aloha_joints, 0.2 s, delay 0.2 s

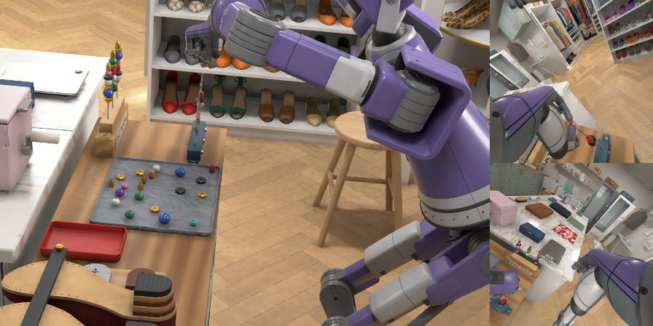R joints 151 58 -68 87 -96 104 -153, 517 -324 420, 0 0 -100, 100 0 0, 96, tips 15 -12 123, 21 106 124, 4 106 125, -13 107 122. L joints 140 3 -98 91 74 -54 55, 510 -198 183, 6 -7 -100, -73 68 -9, 3, tips 18 -34 106, 19 -58 108, 6 -45 64, -10 -42 58. Torso joints 341. Base. Camera 343 1640 879, 2 -89 -46, -99 -7 9
[2.443, 0.057, -1.716, 1.585, 1.290, -0.937, 0.964, 0.03, 0.018, -0.034, 0.106, 0.019, -0.058, 0.108, 0.006, -0.045, 0.064, -0.010, -0.042, 0.058, 2.630, 1.006, -1.191, 1.512, -1.671, 1.816, -2.664, 1.00, 0.015, -0.012, 0.123, 0.021, 0.106, 0.124, 0.004, 0.106, 0.125, -0.013, 0.107, 0.122, 0.341, 0.000, 0.000, 0.000]

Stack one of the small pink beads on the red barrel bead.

[2.429, 0.055, -1.724, 1.592, 1.265, -0.928, 0.981, 0.00, 0.018, -0.037, 0.104, 0.019, -0.053, 0.106, 0.006, -0.045, 0.064, -0.010, -0.041, 0.058, 2.630, 1.006, -1.190, 1.512, -1.670, 1.815, -2.664, 1.00, 0.015, -0.012, 0.123, 0.021, 0.106, 0.124, 0.004, 0.106, 0.125, -0.013, 0.107, 0.122, 0.341, 0.000, 0.000, 0.000]
